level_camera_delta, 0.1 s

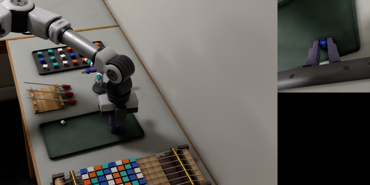R -1 912 932, 0 100 0, 97 -1 25, 18. Base. Camera 930, 5 64 77, 100 -7 0

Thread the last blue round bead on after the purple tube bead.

R500500500500500500482 B500500500
